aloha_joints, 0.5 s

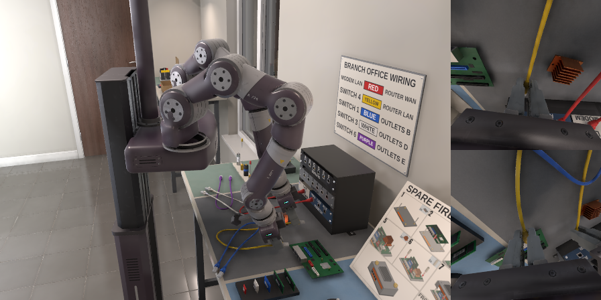R joints 28 57 41 108 -34 -45 5, 320 -229 56, 38 25 -89, 4 96 28, 12. L joints -48 54 52 58 -90 17 136, 403 -96 46, 39 0 -92, 0 100 0, 12. Torso joints 912. Base. Camera 115 -1140 735, 5 93 -38, 100 -6 -2
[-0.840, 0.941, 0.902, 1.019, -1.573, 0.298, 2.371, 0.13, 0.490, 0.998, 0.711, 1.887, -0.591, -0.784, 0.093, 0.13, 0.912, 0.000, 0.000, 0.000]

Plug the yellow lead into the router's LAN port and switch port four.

[-0.691, 0.363, 1.401, 1.112, -1.849, 0.353, 2.580, 0.00, 0.183, 0.910, 0.713, 1.904, -0.229, -0.758, 0.088, 0.00, 0.912, 0.000, 0.000, 0.000]
